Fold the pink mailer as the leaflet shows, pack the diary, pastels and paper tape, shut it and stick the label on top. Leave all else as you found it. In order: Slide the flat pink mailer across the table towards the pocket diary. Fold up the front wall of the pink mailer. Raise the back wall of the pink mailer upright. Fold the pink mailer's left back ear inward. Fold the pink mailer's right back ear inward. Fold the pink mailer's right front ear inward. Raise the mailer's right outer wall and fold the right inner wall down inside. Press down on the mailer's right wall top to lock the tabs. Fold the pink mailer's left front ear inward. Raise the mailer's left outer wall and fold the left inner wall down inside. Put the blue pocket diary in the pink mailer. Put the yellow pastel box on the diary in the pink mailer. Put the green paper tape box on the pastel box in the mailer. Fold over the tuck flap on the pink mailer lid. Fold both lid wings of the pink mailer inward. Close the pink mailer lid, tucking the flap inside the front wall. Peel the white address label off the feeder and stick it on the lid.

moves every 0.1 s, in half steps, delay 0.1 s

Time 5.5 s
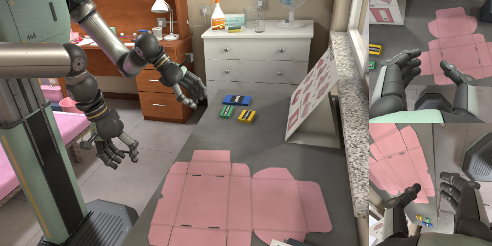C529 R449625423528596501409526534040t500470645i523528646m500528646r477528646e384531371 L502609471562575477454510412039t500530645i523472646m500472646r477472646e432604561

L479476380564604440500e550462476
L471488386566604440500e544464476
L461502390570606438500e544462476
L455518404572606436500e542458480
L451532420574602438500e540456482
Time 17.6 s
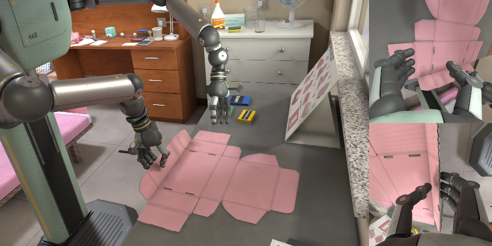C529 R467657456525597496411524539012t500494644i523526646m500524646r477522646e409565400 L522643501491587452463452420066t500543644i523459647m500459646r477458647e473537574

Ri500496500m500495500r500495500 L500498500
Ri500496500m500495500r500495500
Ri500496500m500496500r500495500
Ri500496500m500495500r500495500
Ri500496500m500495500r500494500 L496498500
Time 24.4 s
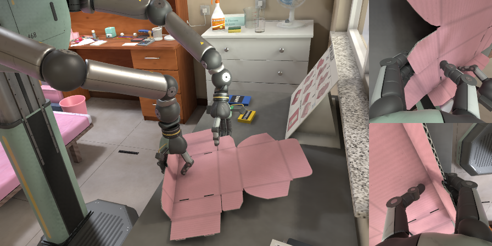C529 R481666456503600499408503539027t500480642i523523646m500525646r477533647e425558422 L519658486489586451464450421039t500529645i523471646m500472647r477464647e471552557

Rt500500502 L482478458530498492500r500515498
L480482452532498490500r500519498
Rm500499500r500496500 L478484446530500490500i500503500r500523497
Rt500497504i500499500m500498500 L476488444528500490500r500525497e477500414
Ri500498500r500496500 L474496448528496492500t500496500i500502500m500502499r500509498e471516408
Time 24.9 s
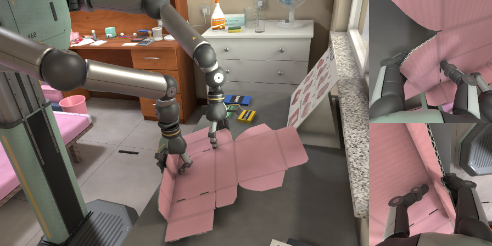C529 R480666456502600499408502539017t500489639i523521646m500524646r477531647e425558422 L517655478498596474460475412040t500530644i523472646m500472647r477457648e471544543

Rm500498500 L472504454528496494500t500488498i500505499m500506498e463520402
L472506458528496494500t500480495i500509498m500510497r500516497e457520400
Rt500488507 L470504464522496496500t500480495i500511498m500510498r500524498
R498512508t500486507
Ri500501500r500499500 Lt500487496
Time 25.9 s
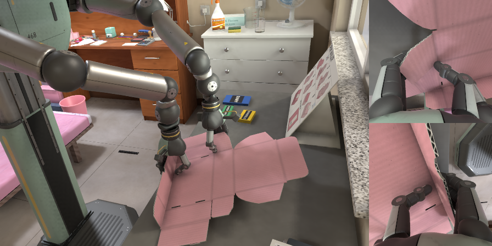C529 R480667456500600500408501538010t500494637i523520646m500522646r477529647e425558422 L515656471505599488459491409017t500516641i523475645m500480645r477443647e466546528

R488482504494476488500
R484470504494472484500t500498502i500494498m500492498r500492498 Lr500520499
R482460508496474482500t500501501i500494499m500492498r500492499 Li500501500r500517500
R482460508498478482500t500503500i500493499m500492498r500493499 L488498498504496500500m500499500r500513500
R486468506500482484500t500505499i500493498m500493498r500495499 L492498500t500499500m500498500r500510500
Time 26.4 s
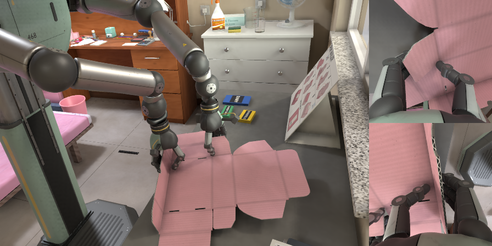C529 R476660457513599497402514517009t500491641i523516646m500518646r477521645e423554413 L514656469504599489460492409023t500520642i523476646m500479645r477451647e465547526

R492482506t500505498i500493498m500493498r500496499 Lt500498500i500502500m500500501r500509500
Rt500506498i500492498m500493498r500496499 Lt500500501m500500501r500508500
R500496502500498498500t500506498m500494499r500496499 Lt500501501m500499501r500507500
Ri500492498m500494499r500496500 Lt500502501i500499500
Rt500506498i500491497m500493498r500496499 Lt500502501m500498500r500507500
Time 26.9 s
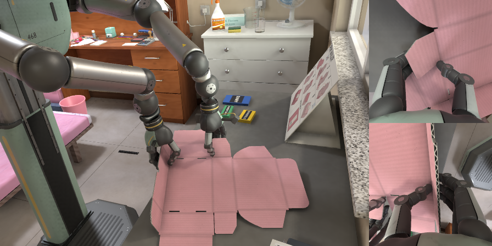C529 R474658457519598498402519510000t500496640i523513646m500513645r477515644e421551408 L514656470504599490461493408026t500522643i523477646m500478646r477453647e465547525

Rt500507497i500490496m500492497r500496499 Lt500503501i500498501
Rt500508496i500489496m500491497r500496499 Lt500503501
Rt500509496r500496499 Lt500503501i500499500m500499500
Rm500490497r500496499 Li500501499
Ri500489496 L492498500i500502499
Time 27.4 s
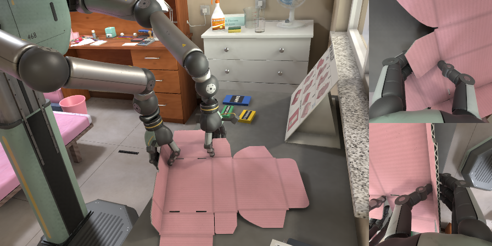C529 R474658457519598498402519510000t500497640i523512646m500512645r477513644e420551408 L514656470504599490461493408030t500524644i523474647m500476646r477454647e465547525

Rt500510496i500488496r500495499 Lt500500499i500503499
Rt500510495m500489496 Lt500499500i500500501m500501500r500509500
Lr500510500
Lt500497500i500501500
hold
R500496508500502500500 L494498502498500502500t500499500i500501500r500508500
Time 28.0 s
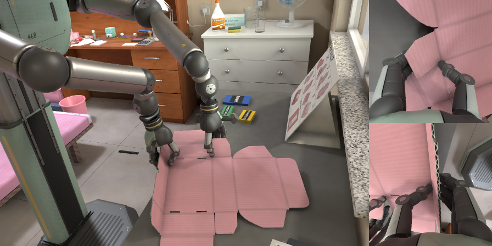C529 R474658457519598498402519510000t500497641i523512647m500512646r477513645e420551408 L514656470504599491461493408030t500525644i523474647m500477646r477455647e465547525

R500496520498506500500 L500498508492500504500t500501500m500499500
R498498532498508500500 L506500514486500504500i500499500
R496500544496510500500 L508500520482498506500t500502500r500507500
R496500552494514500500t500511494i500487494 L508502526478500508500t500505500i500497500m500496500r500510500
R496502560494516500500 L510502532472500510500r500518499
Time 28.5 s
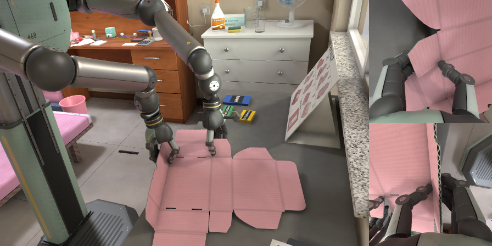C529 R474658462518598495403519516000t500497641i523512647m500512646r477513645e423553413 L515656472501598482461484409031t500525645i523474646m500476646r477456647e468547533

R494506566492518500500 L510504536468500512500r500521498
R494508570492518498500 L510506538468500512500r500523498
R494508570492518498500 L508508536468500510500r500521497
R496510564492518498500i500484494r500497499 L504510534468500510500r500519497
R496514556494516498500 L502512530472500510500r500516497
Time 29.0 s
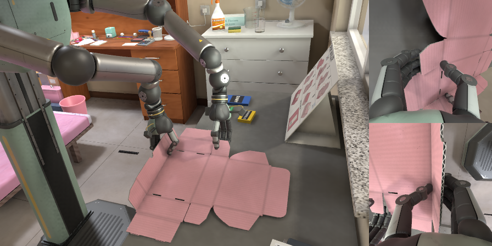C529 R472661479516598486407520531000t500497641i523514647m500512646r477512645e428558432 L520658482491590457463457418039t500530645i523472647m500473646r477470647e471552552

R494518542496512498500 L502512524480498506500
R494518526496508500500 L502510514486498504500r500505499
R496518516496504500500 L500510508490500504500r500502499
R496514510498502500500m500488495 L498508506494500502500r500498500
R496506506 Lr500496501
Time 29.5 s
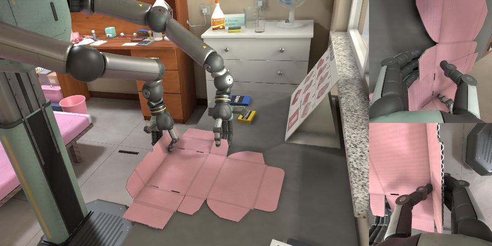C529 R472666489515597480411522540000t500497641i523512647m500512646r477512645e428563448 L521662487486580441466441427039t500530645i523472647m500472646r477483645e469559557

R498500502500500500500 Lr500494501
Lr500494501
Lr500494501
Lr500495501
hold
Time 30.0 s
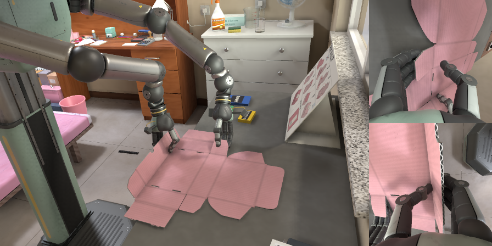C529 R472667490515597480411522540000t500497641i523511647m500512646r477513645e428563449 L521662487486579441466440428039t500530645i523472647m500472646r477474646e469560557

R496496496
hold
hold
Rt500510495i500488495m500490496
Rt500505498i500495498m500495498r500498499
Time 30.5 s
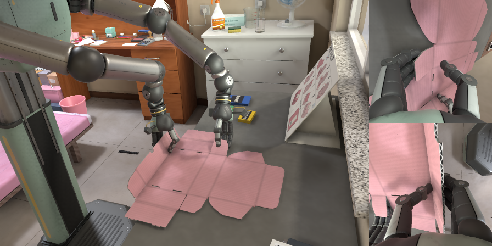C529 R472667490515597480411522540000t500497641i523511647m500512646r477513645e428563449 L521662487486579441466440428039t500530645i523472647m500472646r477472647e469560557

Rt500499500i500501500m500501500r500501500
hold
Rt500499500r500501500
Rt500499500i500500499m500501500r500501500
Rt500498500i500501500m500502500r500502500
Rt500492501i500506499m500506499r500506500
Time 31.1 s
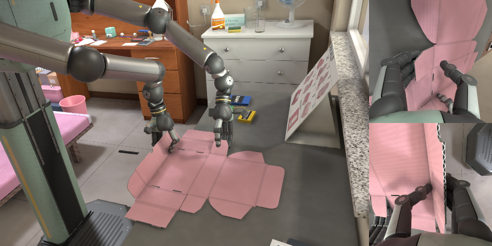C529 R472667490515597480411522540001t500495641i523513647m500514647r477515646e428563449 L521662487486579441466440428039t500530645i523472647m500472646r477472647e469560557

Rt500484503i500511500m500509500r500510501
Rt500481503i500512500m500511500r500513501
Rt500484503i500509500m500509501 Li500501500
Rt500489501m500505500
Rr500502500
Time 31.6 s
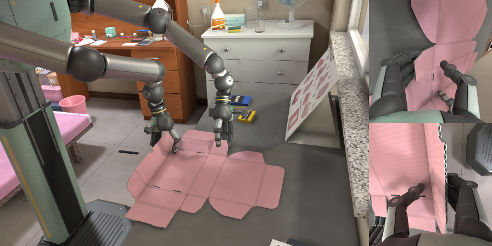C529 R472667490515597480411522540031t500477644i523525647m500525647r477527646e428563449 L521662487486579441466440428039t500530645i523472647m500472646r477472647e469560557

Rt500496500r500499500
Rr500498500
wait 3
Li500502500
R496498500500498496500
R494496500498496492500
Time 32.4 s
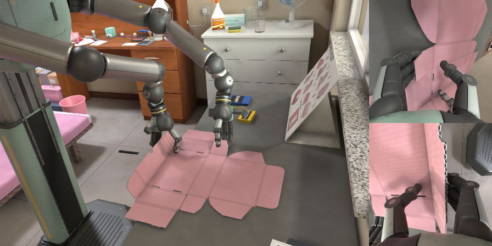C529 R472667490515597480411522540037t500472645i523527647m500526646r477527646e428563449 L521662487486579441466440428039t500530645i523472647m500472646r477472647e469560557

R490494500498494488500 Li500501499
R488492502498492484500
R486490504498494486500
R482486504500496488500e504490490
R478476504502498490500e504486484
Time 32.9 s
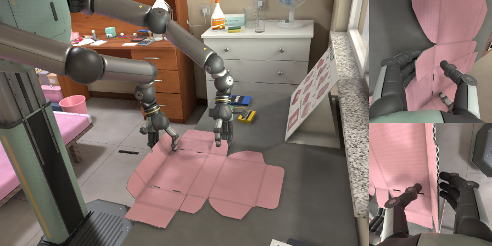C529 R470665491526594479412532535037t500472645i523527647m500526646r477527646e428563445 L521662487486579441466440428039t500530645i523473646m500472646r477472647e469560557

R474464504502498494500
R472452504504498496500
R472446500504498496500e512460480 Li500500501
R482440484506500500500e518432474
R492438468508500506500e516416460
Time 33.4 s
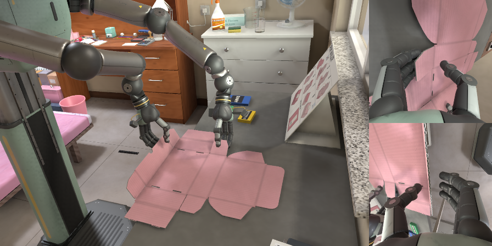C529 R464655492533593482414537534037t500472645i523527647m500526646r477527646e430556440 L521662487486579441466440428039t500530645i523473646m500472646r477472647e469560557

R498438454510500514500e508412442
R500444448512500518500e494436430
R502462460510500514500e490464444
hold
R498496498 Li500500499
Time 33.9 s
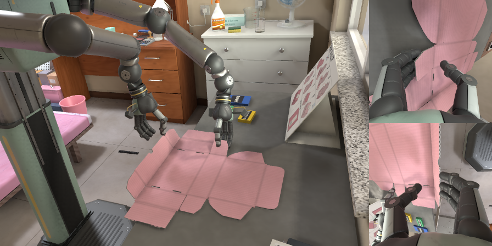C529 R463641481523597491410525537037t500472645i523527647m500526646r477527646e431538425 L521662487486579441466440428039t500530645i523472647m500472646r477472647e469560557

L498496502
hold
hold
hold
R498500498
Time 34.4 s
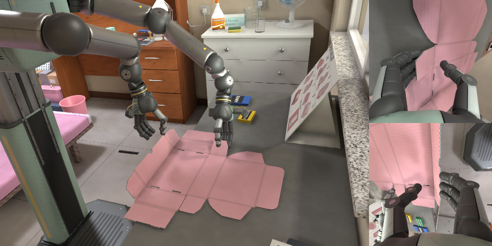C529 R463641481523597491410524537037t500472645i523527647m500526646r477527646e430538425 L521662488486579441466440428039t500530645i523472646m500472646r477472647e469560557

R498502498
hold
hold
R524504460502500508500i500499500
R552510422506500516500
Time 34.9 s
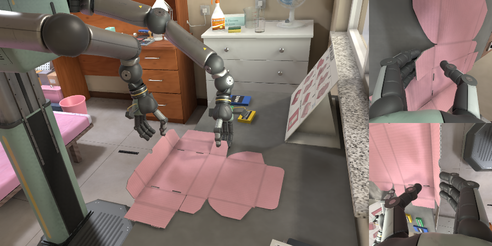C529 R463641481523597491410524537037t500472645i523527647m500526646r477527646e430538425 L521662487486579441466440428039t500530645i523472646m500472646r477472647e469560557

R563516404508500520500t500504500i500497500m500498500r500498500
R559524408510500520500t500501500i500499500m500499500r500499500
R546540432508500516500t500502500i500499500m500499500r500499500
R530558454506500512500t500507498i500496499m500496499r500496499
R516572476504500510500t500501500i500499500m500499500r500499500
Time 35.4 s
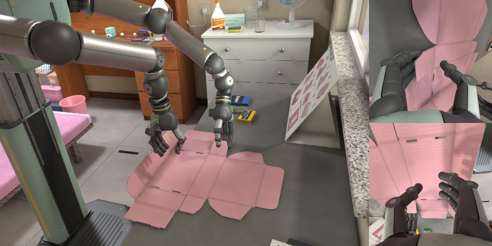C529 R478648460506600498408506538034t500474644i523525647m500525646r477525646e427540416 L521662487486579441466440427039t500530645i523472646m500472646r477472647e469560557

R508578482502500508500t500499500i500501500
R504564492t500497501i500502500
R500544496i500501500
R498526498 L494494498
R496518500 L494490496502500500500
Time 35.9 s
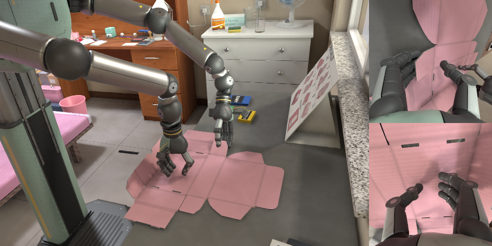C529 R481666456499600500407500538032t500475644i523524646m500524646r477524646e428552424 L521662487486579441466440428039t500530645i523472646m500472646r477472647e469560557

R496514500 L494484490508498498500
L492478484514498498500
Rt500499501 L492476480518498496500
Ri500500501 L490478476522500494500i500501501
Ri500500501m500500501r500500501 L488480470528500492500
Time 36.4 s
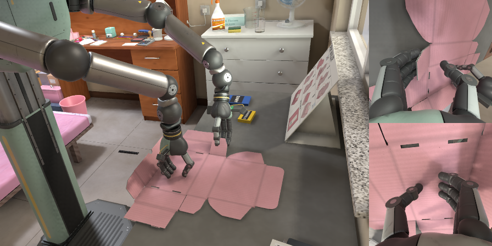C529 R481666456500600500407500538032t500475644i523524646m500524646r477524646e427553425 L520658485488585448466447422040t500530645i523471646m500472646r477472647e471555557

L486482464532500492500i500502500
Rt500498501 L484488464534500490500
Rr500500501 L484490462532500488500m500501501
L484494462530498488500i500502500
L486498464526498490500m500501500
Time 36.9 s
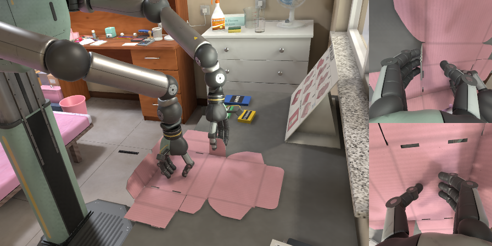C529 R481666456500600500407500538032t500475644i523524646m500524646r477524646e428553425 L517655477497596473463474411040t500530645i523472647m500472647r477472647e470546541

L486502464520500492500r500501500
Rt500497501m500501501r500501501 L486504470516500494500
Rt500497502 L490504484510500496500
L496500494i500499500
hold
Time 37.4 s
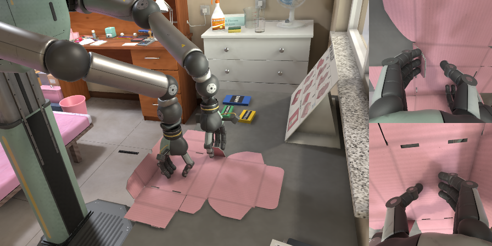C529 R481666456500600500407500538032t500475645i523524647m500524646r477524646e428553425 L514656469503599490462492408040t500530645i523473647m500472647r477471647e464547523

Rr500501501
Rt500496501
Lr500502499
L500502502
Rt500495501
hold
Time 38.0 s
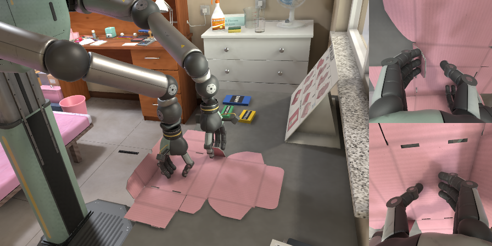C529 R481666456500600500407500538032t500475645i523524647m500524647r477524647e428553425 L514656469504599491463493408039t500530645i523472647m500472647r477472646e464548523

hold
L508502518502500502500t500497500i500504499m500503500r500499500
L516504534502500506500t500496500i500506499m500505500
Rt500495501 L518506542502500508500t500496500m500505500
L518506542504500508500t500496500i500504500m500505500
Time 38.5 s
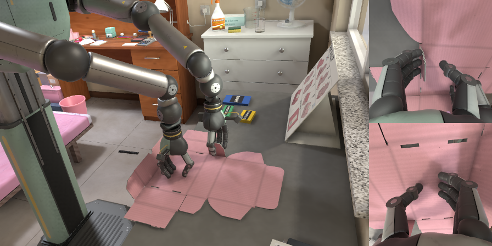C529 R481666456500600500407500538032t500474645i523524647m500524647r477524647e428553425 L516657474501600492463493407034t500527645i523476646m500475647r477472646e463549523

Ri500501500 L512504530t500496500i500504500m500505500
L504500514500500502500t500496500i500504500m500505500
Rm500502501 Lt500496500i500504500m500505500
Rt500494502 Lt500496500i500504500m500505500
Lt500496501i500504501m500505500
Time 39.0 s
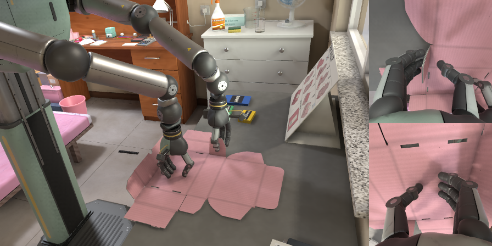C529 R481666456500600500407500538032t500474645i523524646m500524647r477524647e428553425 L519658479497600493463492407023t500522645i523481646m500481647r477472646e462552522

Lt500496501i500504501m500506500
Lt500496500i500505500m500500499
Rr500502502 Lt500494500i500506500m500499500
Rr500502502 Lt500494500i500506500
Rr500502501 Lt500495500i500501500m500499500
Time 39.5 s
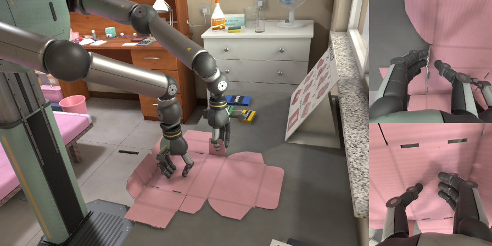C529 R481666456500600500407500538032t500474645i523524647m500524647r477524647e427553425 L519658479498600493463492407014t500516645i523487647m500484647r477472646e462552522

Rt500494501r500503501 Lt500494500
Rm500503501 Lt500494500
Lt500494500
L496498504i500502499
Ri500499500 L492498508498500500500t500494497i500506498m500504499r500503500
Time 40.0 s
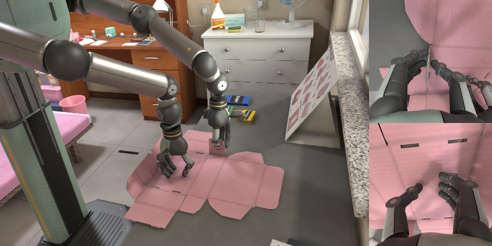C529 R481666456500600500407500538032t500474645i523525647m500524647r477524647e428553425 L519658479498600493463492407007t500509645i523487647m500484646r477472646e462552522

Rr500503501 L490494510496500498500t500486492i500511496m500509497r500508498
Rt500494502 L484492510496500494500t500479486i500515494m500514495r500513497e528482554
L480488506498500490500t500479486i500515493m500512495r500513496e524482558
Rt500493502 L476488506498500488500i500517493m500511496r500509498e522482558
Rr500503501 L470488508496500486500t500480488e522484562
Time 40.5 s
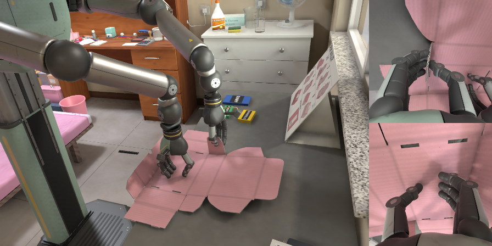C529 R481666456500600500407500538032t500474645i523524647m500524647r477524647e428553425 L516656480504599490463492407000t500504643i523489646m500488645r477485643e468547534

L466490508494500484500m500512496
L464490510492502484500
L462494510492502482500i500518493m500512495
Rm500501500r500500501 L460498510492502480500
Rm500499500 L458502508490500480500
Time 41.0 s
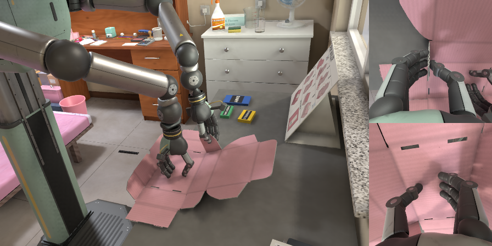C529 R481666456500600500407500537035t500474645i523524647m500527647r477528647e428553425 L510654484522596484463493407000t500504643i523489646m500489646r477487643e473543552

Rm500499500r500498500 L458508508488500482500
Rm500498500r500497500 L458516508488498486500
Rr500496500 L458522508490496492500
Rm500497500r500495500 L458528506494494498500
Rt500493501 L460534504494492502500
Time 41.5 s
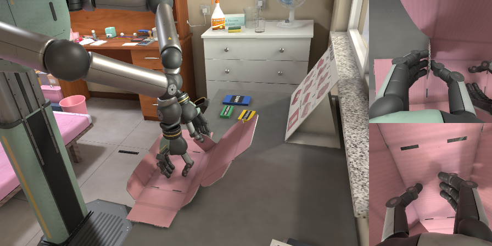C529 R481666456500600500407500537035t500474645i523524647m500527647r477528647e428553425 L503654486539589476467489406000t500504643i523490646m500489646r477486643e473544564

Rr500495500 L466536502496492504500t500479486i500516494
Rm500497500r500495500 L472536502498494506500
Rr500495500 L482532498498498506500
Rt500497501m500498500r500497500 L490526498
Rt500503500i500498500 L492524498502502506500
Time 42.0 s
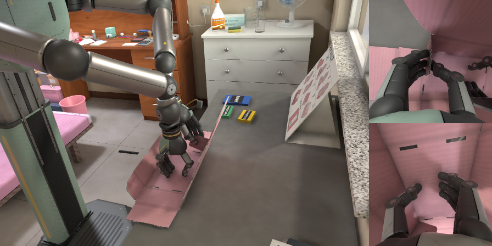C529 R480666456500600500407500537035t500472645i523524647m500525647r477526647e428553425 L498657486541587475474485405000t500503642i523490646m500488645r477484644e472548566

Rt500507498i500497499m500496499r500496499
Rt500507498
hold
Rt500503500m500497500 L488524500502500506500
L484526502502498506500
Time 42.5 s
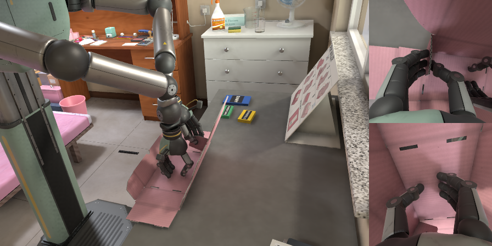C529 R480667456499600501407499537028t500478643i523521646m500524646r477526646e428553425 L498657486541588475474485405000t500503642i523490645m500488645r477484644e472548566

Ri500501500m500498500r500496500 L480526504502498506500
Rt500499500m500498500 L480524504500496504500
Rt500498501i500502501m500498501r500497501 L480522504500496504500
Rt500497501m500499501 L482518502502498506500
Rr500498501 L484514500502500506500t500480488i500513496r500506498
